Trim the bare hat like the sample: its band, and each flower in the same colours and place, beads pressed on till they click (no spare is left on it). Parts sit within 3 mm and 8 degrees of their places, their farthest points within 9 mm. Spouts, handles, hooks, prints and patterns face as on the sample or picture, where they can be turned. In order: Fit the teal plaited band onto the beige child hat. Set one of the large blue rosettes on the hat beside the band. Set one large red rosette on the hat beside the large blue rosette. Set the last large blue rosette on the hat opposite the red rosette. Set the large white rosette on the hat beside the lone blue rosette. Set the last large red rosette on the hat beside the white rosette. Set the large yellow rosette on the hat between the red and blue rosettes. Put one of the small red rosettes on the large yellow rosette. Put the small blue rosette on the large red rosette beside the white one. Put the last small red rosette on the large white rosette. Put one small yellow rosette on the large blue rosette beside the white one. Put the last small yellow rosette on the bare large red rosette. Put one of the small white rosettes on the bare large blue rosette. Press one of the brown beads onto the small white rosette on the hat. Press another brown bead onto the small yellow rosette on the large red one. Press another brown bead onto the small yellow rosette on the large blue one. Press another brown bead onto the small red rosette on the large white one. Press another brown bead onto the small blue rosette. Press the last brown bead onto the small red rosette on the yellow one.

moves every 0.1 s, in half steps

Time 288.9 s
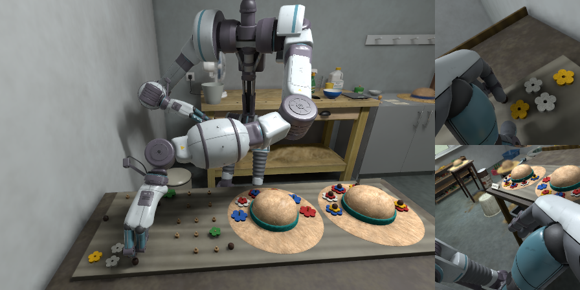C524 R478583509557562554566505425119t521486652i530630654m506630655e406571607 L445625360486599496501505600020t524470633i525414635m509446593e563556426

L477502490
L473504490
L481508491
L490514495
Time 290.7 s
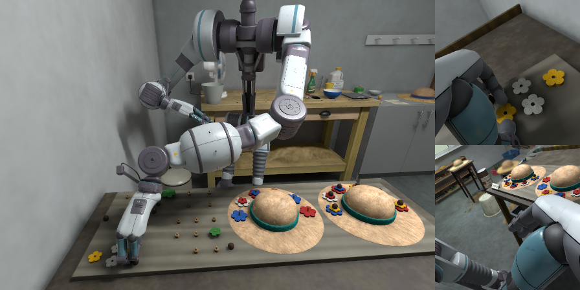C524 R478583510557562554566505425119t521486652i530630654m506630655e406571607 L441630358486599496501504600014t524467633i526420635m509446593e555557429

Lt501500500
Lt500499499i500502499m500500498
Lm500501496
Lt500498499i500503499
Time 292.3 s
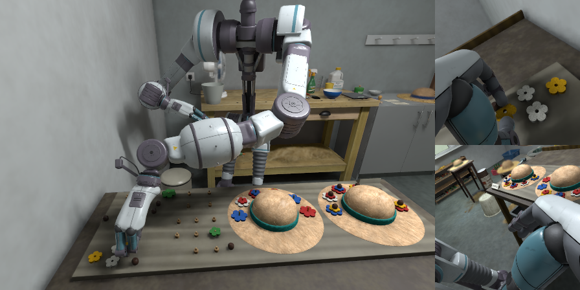C524 R478583509557562554566505425119t521486652i530630654m506630655e406571607 L441625358486599496501505600009t524463633i526422635m509446587e557555427

Lm500500502
Lm500500502
L502500500m500500502
L502498500
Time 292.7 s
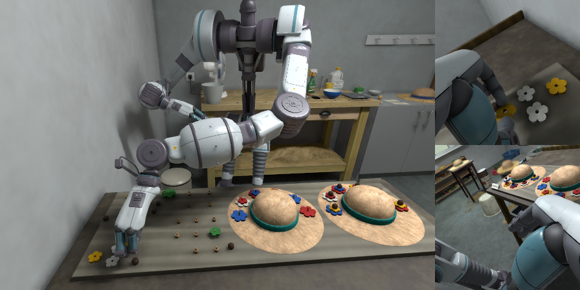C524 R478583509557562554566505425119t521486652i530630654m506630655e406571607 L441625358486599496501505600009t524463633i526422635m509446589e557555427

Li500499500
hold
Lm500500501
Li500501500
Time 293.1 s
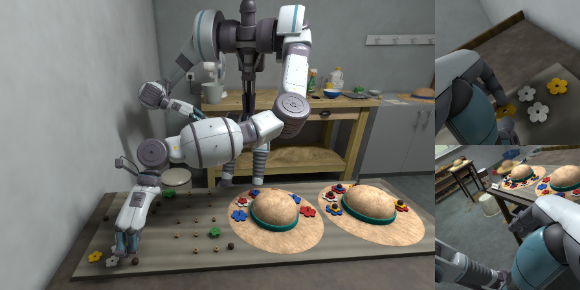C524 R478583509557562554566505425119t521486652i530630654m506630655e406571607 L441624358486599496501505600009t524463633i526421635m509446590e557555427

L502490502t500499500m500500499
L506468504500498500500m500500497
L527458512500496500500i500501500
L560466526500494500500i500504500
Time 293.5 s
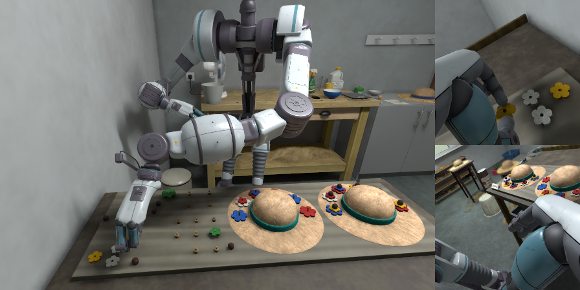C524 R478583509557562554566505425119t521486652i530630654m506630655e406571607 L443619358486599495500505600008t524462633i526422635m509446588e560554425

L589484538500494500500i499500500e599512489
L603492543500494500500i500502500e610512492
L608496544502492500500m500500501e610512500
L608504548504492498500t500501500i500498500e607516506
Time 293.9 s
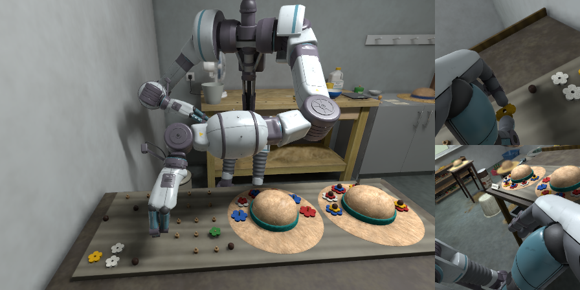C524 R478583509557562554565505425119t521486652i530630654m506630655e407571607 L459616365486599493496506600007t524462633i526423635m509446588e582556424

L606504546502492498500i500501500m500500502e603512511
L606504546502494498500i500498500e601510513
L606502544502494500500e601506517
L608506546502492500500e600504521
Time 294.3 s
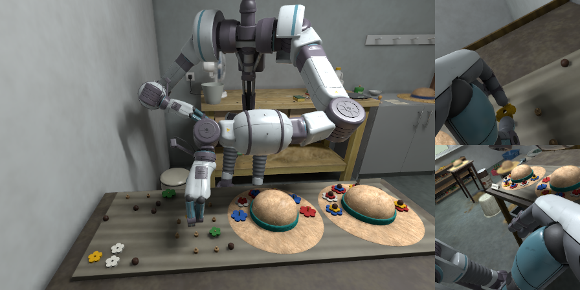C524 R478583509557562554565505425119t521486652i530630654m506630655e406571607 L483616375486599493490506599009t524463633i526422635m509446589e603559427

L606504546502492500500m500500501e598500523
L606504546502492498500e596496525
L606506546502492498500e594494529
L606508544502492498500t500499500e595492533
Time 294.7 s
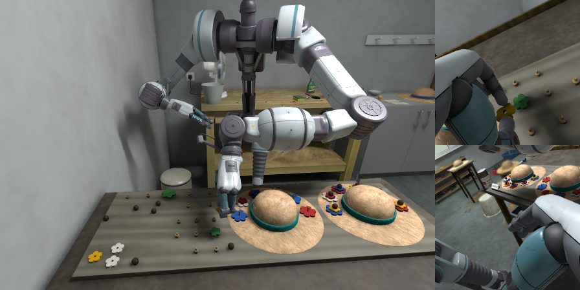C524 R478583509557562554566505425119t521486652i530630654m506630655e407571607 L502616383486599492485506599009t524464633i526421635m509446590e623558432

L595514539502494500500e585492534
L579524534502494498500e568494531
L552522522
L523512510
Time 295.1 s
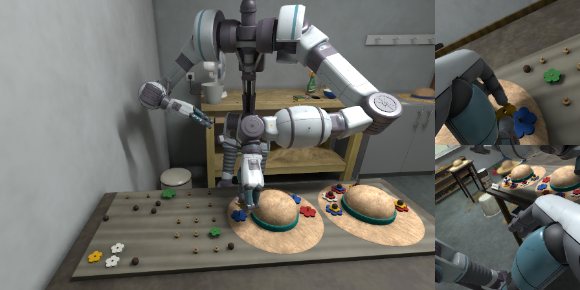C524 R478583509557562554566505425119t521486652i530630654m506630655e407571607 L520619391487599491481506598009t524463633i526421635m509446590e637557438

L504506504502500500500
hold
hold
L490504499502498500500
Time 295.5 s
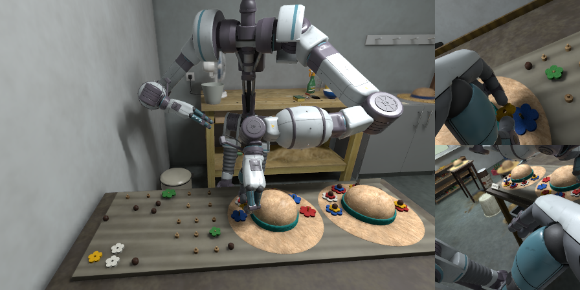C524 R478583509557562554566505425119t521486652i530630654m506630655e406571607 L521620391487599492481505598009t524463633i526421635m509446590e638557439

L480510499504496500500
L476514498506496500500
L482518497
L492516497502498500500
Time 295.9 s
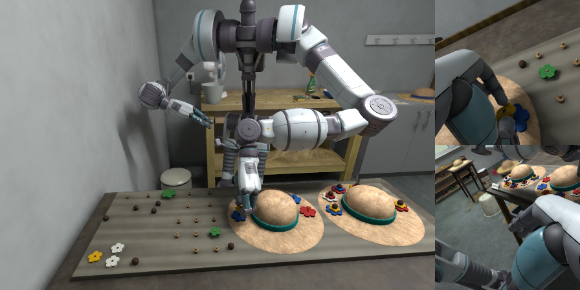C524 R478583509557562554566505425119t521486652i530630654m506630655e406571607 L517622391487599495479502598009t524463633i526421635m509446590e633559438

L500516498
L502512498
L500510500
hold
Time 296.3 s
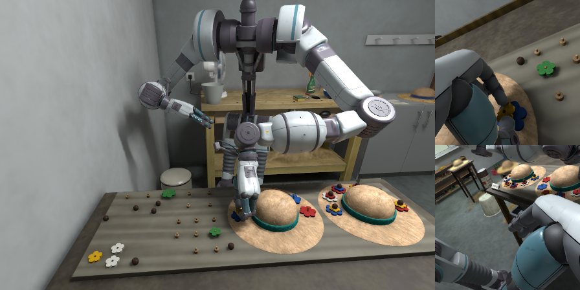C524 R478583509557562554566505425119t521486652i530630654m506630655e407571607 L517625391487599495478502598009t524463633i526421635m509446590e632560439

Li500503500
Li499500500
Li500503500
hold
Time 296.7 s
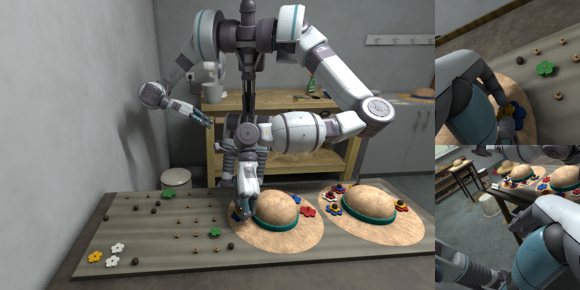C524 R478583509557562554566505425119t521486652i530630654m506630655e406571607 L517625391487599495478502598008t524463633i526422635m509446590e632561439

Lt500502500i500499500m500500501
L500500502t500505500i499494500m500500502
Lt500507501i499491500m500499502
Lt500506500
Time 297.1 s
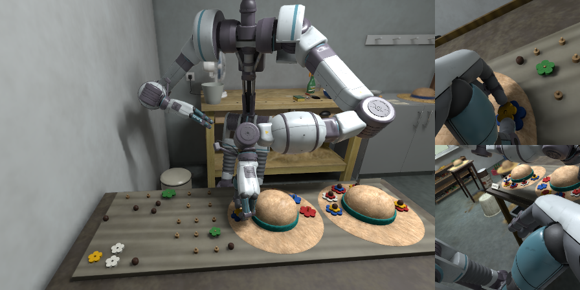C524 R478583509557562554566505425119t521486652i530630654m506630655e407571607 L517625391487599495478502598015t524467633i526418635m509446592e632561439

Lt500503500
Lm500500501
hold
hold
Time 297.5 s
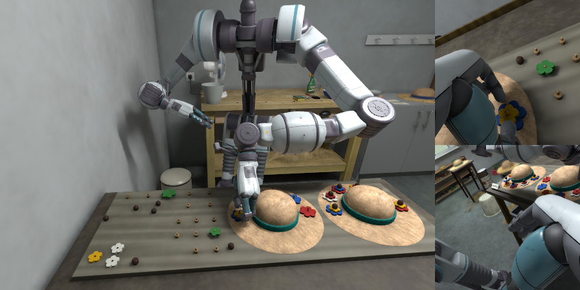C524 R478583509557562554566505425119t521486652i530630654m506630655e407571607 L517625391487599495478502598020t524470633i525414636m509446593e632561439

L500484500
L494466498500502500500e501486488
L471460490500506500500e482484477
L444470480500510500500e460490473
